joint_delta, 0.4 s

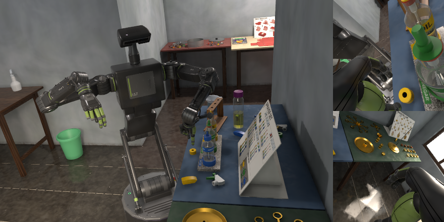R joints 83 72 -52 120 79 -82 34, 451 -288 1118, 10 2 -99, 97 22 11, 72, tips 15 3 125, 24 90 125, 6 90 125, -10 40 66, -22 40 60. L joints 93 22 -111 75 121 -101 -143, 434 154 886, 0 0 -100, 98 -21 0, 51, tips 15 -14 124, 23 -80 125, 6 -80 125, -10 -40 66, -22 -39 59. Torso joints 405. Base. Camera 1625 -309 1642, -88 25 -41, 33 94 -11

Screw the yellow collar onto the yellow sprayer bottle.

R500499500499500499500501t500500500m500501500r500500500l500500500 L497504501497498501502501t500500500i501500499m500500500r500500500l500500500 B500500500
